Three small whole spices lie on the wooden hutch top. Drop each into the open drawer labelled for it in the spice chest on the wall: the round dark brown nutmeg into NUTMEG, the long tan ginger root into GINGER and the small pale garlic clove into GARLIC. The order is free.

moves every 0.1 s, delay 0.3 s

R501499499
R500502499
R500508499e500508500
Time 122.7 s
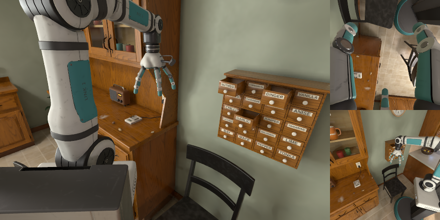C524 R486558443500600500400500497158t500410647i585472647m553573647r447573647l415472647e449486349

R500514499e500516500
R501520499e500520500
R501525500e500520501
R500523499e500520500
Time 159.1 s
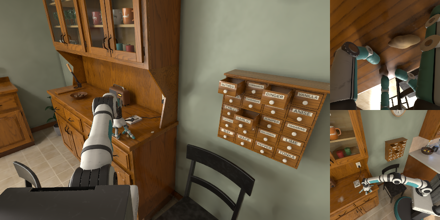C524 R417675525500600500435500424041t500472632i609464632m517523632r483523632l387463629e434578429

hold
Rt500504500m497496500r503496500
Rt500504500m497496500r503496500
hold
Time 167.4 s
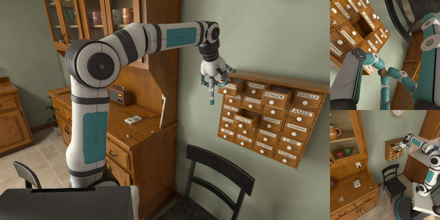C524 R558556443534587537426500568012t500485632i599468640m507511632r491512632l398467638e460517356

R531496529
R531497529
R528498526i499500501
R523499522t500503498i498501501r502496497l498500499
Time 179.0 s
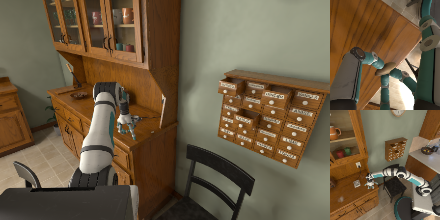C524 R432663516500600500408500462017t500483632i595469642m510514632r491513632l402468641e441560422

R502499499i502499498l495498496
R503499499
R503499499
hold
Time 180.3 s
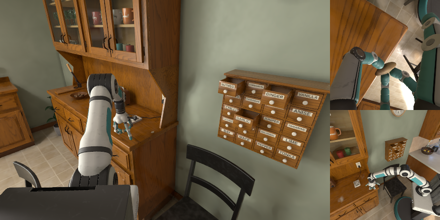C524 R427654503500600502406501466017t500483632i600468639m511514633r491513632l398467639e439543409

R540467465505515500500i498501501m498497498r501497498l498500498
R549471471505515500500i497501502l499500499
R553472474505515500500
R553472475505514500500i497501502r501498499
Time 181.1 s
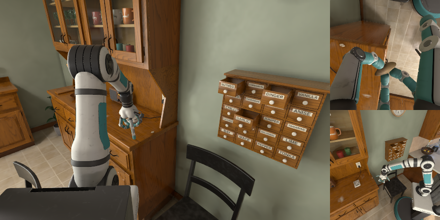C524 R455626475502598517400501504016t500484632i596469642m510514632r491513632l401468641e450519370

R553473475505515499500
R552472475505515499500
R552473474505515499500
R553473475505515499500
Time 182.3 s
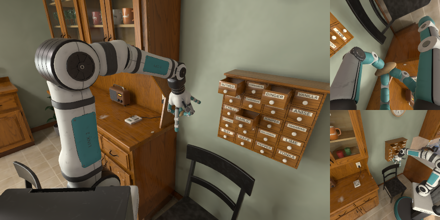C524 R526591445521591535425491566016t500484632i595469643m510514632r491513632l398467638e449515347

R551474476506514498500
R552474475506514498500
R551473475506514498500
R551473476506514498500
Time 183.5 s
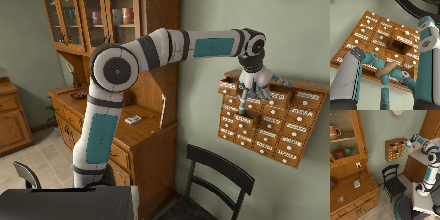C524 R598556418549579538477470592016t500484632i595469643m510514632r491513632l398467638e477521357

R526499525
R520499521
R514499516
R510499511t500502499m499497498
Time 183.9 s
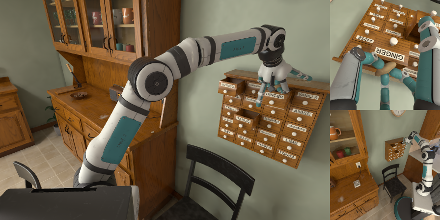C524 R616554428551577537481468593016t500484632i595469643m510514632r491513632l398467638e495532366

R504499505t500501500m500499500r500499500
R500499501t500499500m500501500r500501500
hold
Rm501501500r499501500
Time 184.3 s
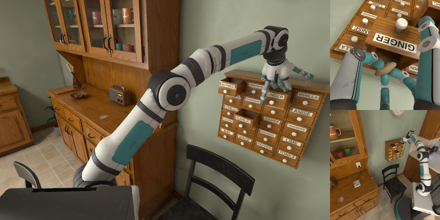C524 R623554435552577537481468593016t500483632i595469643m510514632r491513632l398467638e502539371

Rt500499500m501501500r499501500
Rt500497500m502503500r498503500
Rt500494500i506498496m503504500r496505500l497499497
Ri512496492l494498495
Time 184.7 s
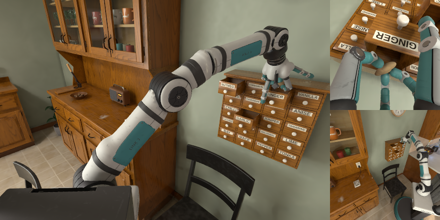C524 R622554435552577537481468593019t500482632i595469643m511515633r490514632l398467638e502539371

Ri512496491l492497493
Ri511497492r499502500
Rm501501500l495498495
Rl496499497
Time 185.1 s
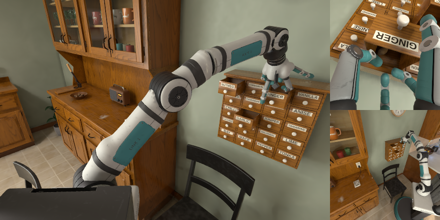C524 R623554435552577537481468593029t500477632i603467638m513518633r487518632l397466638e502539371

Ri504499497l496499497
Ri504498496l497499497
Rl496499497
Rl496499496
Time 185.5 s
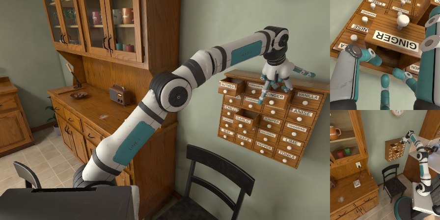C524 R623554435552577537480468593031t500476632i609465633m514519633r486519632l393465635e502539371

hold
hold
R497499499
hold
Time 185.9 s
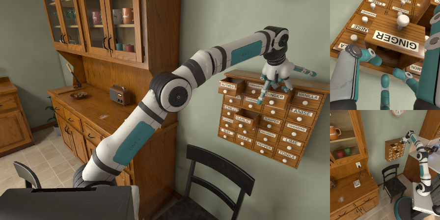C524 R623554435552577537480468593031t500476632i612463629m514520633r486519632l389464631e502539371

R497498500
hold
hold
hold
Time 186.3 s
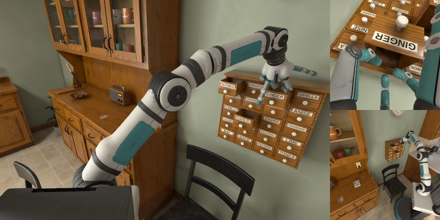C524 R622554435552577537481468593031t500476632i613463629m514520633r486519632l387463629e502538371

R491498491t500501500m499499500r500499500
R482498482501501500500t500503499i498501502m498497499r501498499l503501503
R473497474t500501500i500501500m499499500r500499500l500500501
R468498468i500500499l499500500
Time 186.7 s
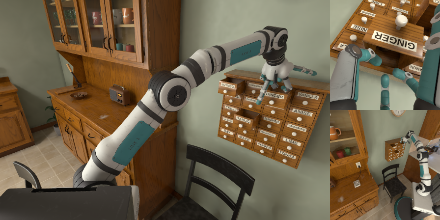C524 R621554434552577537480468593031t500476632i613463629m514519633r486519632l387463629e500536370

R465498464i501500499
R461499463i501499499
R457502466499499501500
R454506474498498501500
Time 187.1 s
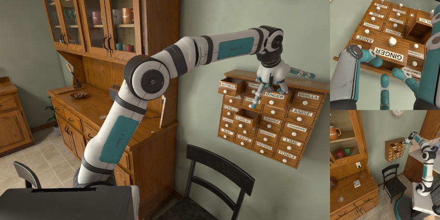C524 R608554421553576538481467592029t500478632i612464629m513518633r486518632l388464630e482523359

R455514492497497502500
R457522510496496502500
R462527525495495502500
R467528533495495502500
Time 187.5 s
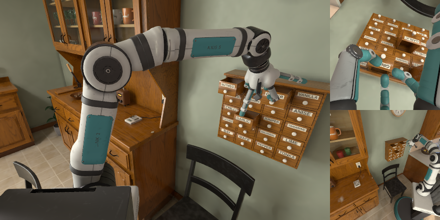C524 R589557409551577538479469593029t500477632i613463629m513518633r486518632l387464629e462517351

R470529536496495503500
R471528536496494503500
R471528535496494502500
R470528535496494502500
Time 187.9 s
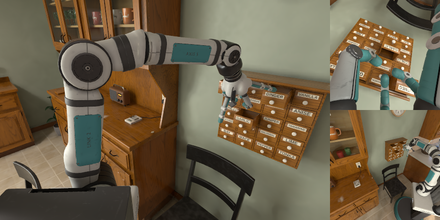C524 R573570422547581536473475593029t500477632i613463629m513518633r486518632l387464629e455516350

R470528535497494502500
R470528535497494502500
R470528535496495502500
R470527535496495502500
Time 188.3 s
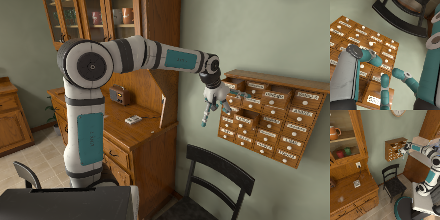C524 R559583437541584535465480591029t500477632i613463629m513518633r486518632l387464629e455516352

R470528535496494502500
R470528535497494502500
R471528535497494502500
R471528534497494502500
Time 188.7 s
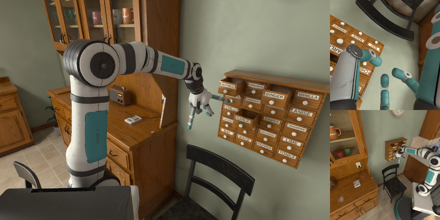C524 R545595453537587532458485589029t500477632i613463629m513518633r486518632l387464629e458517357

R470527534497494502500
R470527534497494502500
R470528535497494502500
R470528535497494502500
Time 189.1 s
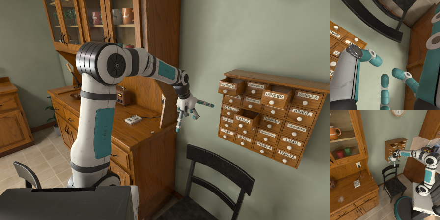C524 R531608468532590530450489586029t500477632i613463629m513518633r486518632l387464629e461519367

R471528534497494502500
R471527534497494501500
R471527534497494501500
R470527534497494502500
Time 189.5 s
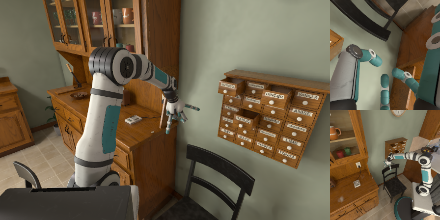C524 R517621483527592528443492582029t500477632i613463629m513518633r486518632l387464629e463524380

R470527534497494502500
R471528534497494502500
R471528534497494502500
R471528534497494502500
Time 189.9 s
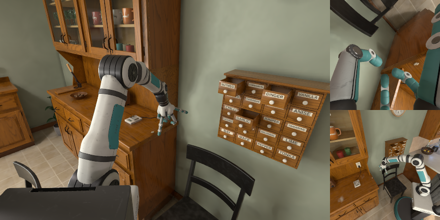C524 R503634499523594524436496577029t500477632i613463629m513518633r486518632l387464629e462532395

R473530534497493502500
R475532533498493502500
R478532531498494502500
R481531529498495502500
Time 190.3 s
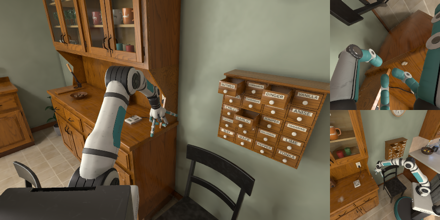C524 R489648514518596521429498570029t500477632i613463629m513518633r486518632l387464629e460544410

R485528524498496501500
R488524520499496501500
R491518515499497501500
R493514511499498501500
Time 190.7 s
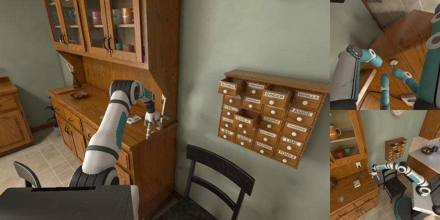C524 R480662527515597517424500565029t500477632i613463629m513518633r486518632l387464629e458561422

R497507505
hold
R501498499
hold
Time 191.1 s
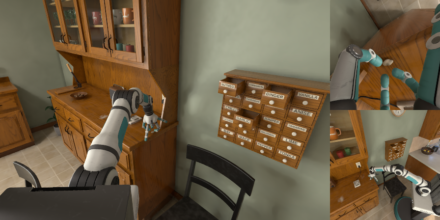C524 R476669532513598516422500562029t500477632i613463629m513518633r486518632l387464629e457570427

R500499500t500501500m499499500r501499500
R497502503r501500500
R495506505500499500500t500503499i496502504m498497499r502498499l504501503
R497510504t500499500i500501500m500499500r500501500l500499500
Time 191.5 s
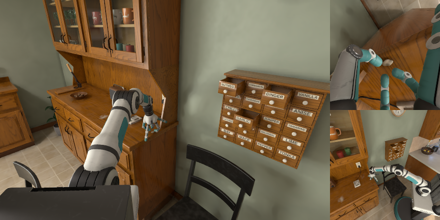C524 R476669532513598516422500562029t500477632i613463629m513518633r486518632l387464629e457570427

R499511502500500501500t500502499i499501501m499498499r501499499l501500501
R500512500t500500501i502499498m500500501r500500501l498499498
R501510500499500501500t500501500i501499499m499499500r500499500l500501500
Rt500502499i496501504m498498499r501498499l503501503
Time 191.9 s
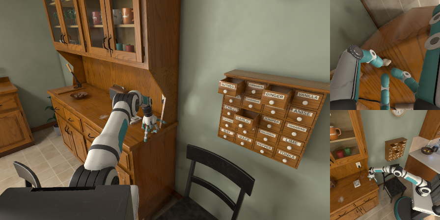C524 R475673534512598516421500561026t500478632i611464630m512516632r487518632l388463630e457575429

R501503499500500500500t500500501i501500500m501501501r500499500l499500499
Rt500500501m502502502
Rt500502501m500500502r501499501
Rt500504501m499498503r503497501
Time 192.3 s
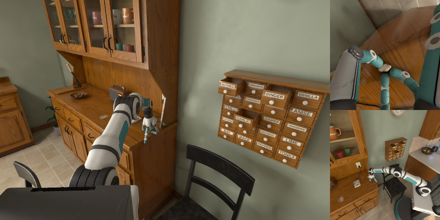C524 R475675535511598515421499561022t500480632i611464631m510514630r488516631l389464631e457578430

Rm499498502
Rt500504500m498498502r503496500
Rt500505500m498498502r503496500
Rm498498502r503496500
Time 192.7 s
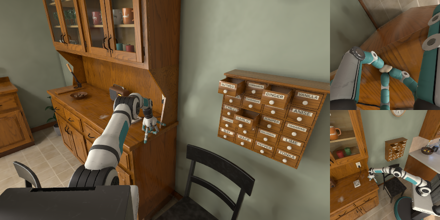C524 R475675535511598515421499562016t500484632i612464630m509512631r490514633l390464632e457578430

Rt500499501m502502502r503496500
Rt500498500m502502501r503495500
Rr503495500
R501502498t500501500m501501501r501499499
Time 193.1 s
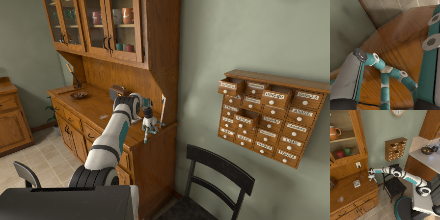C524 R475675535511598515421499562010t500487633i612464630m508511632r493510633l390464632e457578430

Rt500503498i500499500m499499500r501499498l498499498
Rt500505498i497501503l501500501
Rt500504498i494502505m499498500l504501503
Ri493502506l505502504
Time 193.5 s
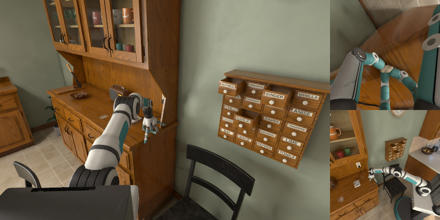C524 R475675535511598515421499562009t500486632i612464631m508512631r494508633l390464632e457578430

Ri494502505m500498500r502498498l505502504
Ri495502504l506502504
Ri497501502l506502504
R501500498
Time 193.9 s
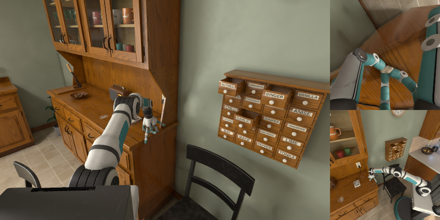C524 R475675535511598515421499561009t500487632i605466636m508512631r494508633l395466636e457578430

R501496498i498501501l505502503
R501493498i496501502l505502503
R499489497i495501503m499497499l505502503
R497487495501500499500i495501503m498497498l504501502
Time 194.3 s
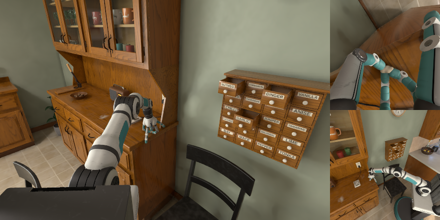C524 R475675535511598515421500562009t500487632i602467638m508512632r494508633l401468640e457578430

R495486493i495502503
R492484491501500499500
R489481488502500498500
R490484489
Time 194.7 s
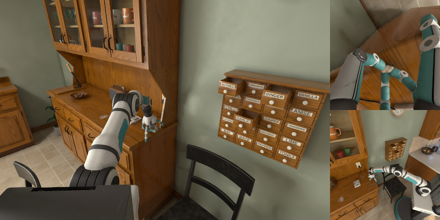C524 R474670533512598516421500562009t500487632i596469642m508512632r494508632l406470643e456572428

R495492494
R500499498
hold
hold
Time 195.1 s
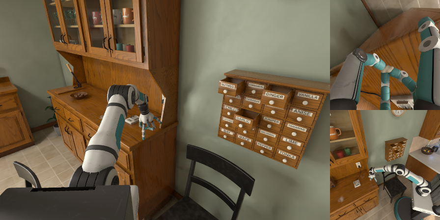C524 R470664529514597518421500561009t500487632i594470643m508512632r494508632l407470643e454563424

hold
hold
R502499499i499500500m497496497r502499499
hold
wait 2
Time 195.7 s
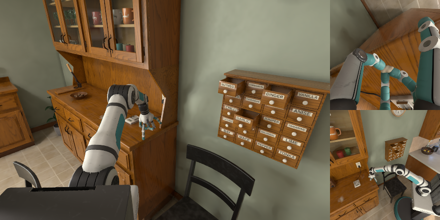C524 R470664529514597518421500561009t500487632i594470643m508512632r494508632l407470643e454563424

R493496492
R483493485
R474489478
R468488473
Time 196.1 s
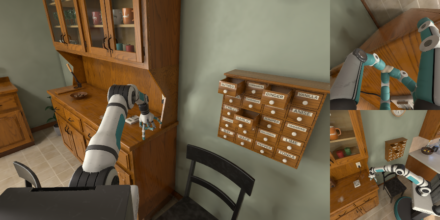C524 R470664529514597518421500562008t500487632i593470643m508511632r494509633l407470643e454562423

R461485468
R455484463
R453483461
R453482460
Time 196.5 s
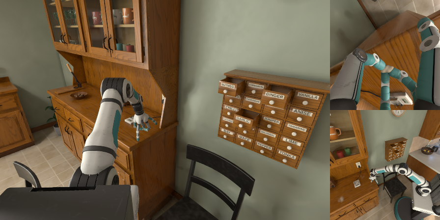C524 R458660518514597518421500562008t500487632i593470643m508511632r494509633l407470643e447549415

R453482460
R455482459500501501500
R469478455501505501500t500502499m497496496r501499500
R489473452502509500500
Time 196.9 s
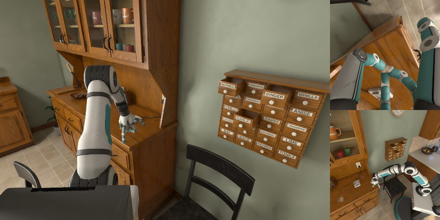C524 R437653500514597519421500562008t500487632i593470643m508511632r494509633l407470643e439536401

R518473457503513501500
R543476465505516501500r502497497
R556477471506517501500
R557478472505517501500
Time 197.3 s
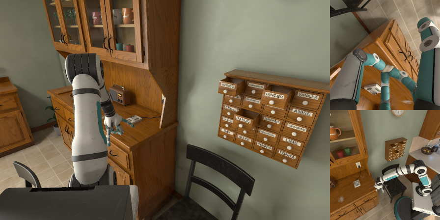C524 R428643480516597520427497569008t500487632i593470643m508511631r494508633l407470643e439524383

R556478473505517501500
R556478473506517501500m498497498r501498499
R556478472507517501500
R556478472507517501500
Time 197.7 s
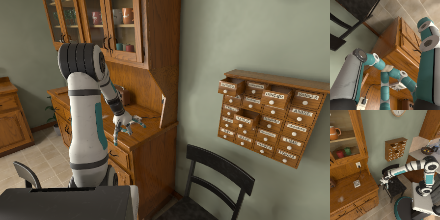C524 R452633468519595524447489584008t500487633i593470643m508511631r494508632l407470643e447518365

R557478473506517501500
R557478473506517502500
R557478473507517502500
R556478473507516501500
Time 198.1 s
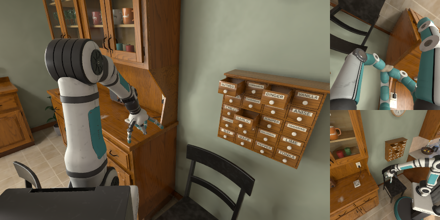C524 R477623457523593529471478593008t500487633i593470643m508511631r494507633l407470643e449515350

R556478473507516501500
R557478473508517502500
R557478474508516502500
R557478474508516502500
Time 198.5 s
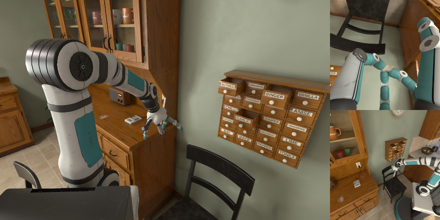C524 R502614446527591533496467594008t500487633i593470643m508511631r494507633l407470643e446516341

R557478473508516502500
R556479473508516503500
R556479473508516503500
R556479474509515502500
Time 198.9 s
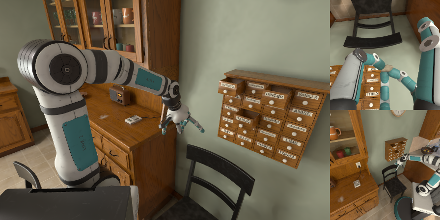C524 R527604436531588537520456587008t500487633i593470643m508511631r494507633l407470643e444516342

R557479476509515503500
R558480481508514503500t500503498r502499499
R559485497506511502500
R558489514505509501500
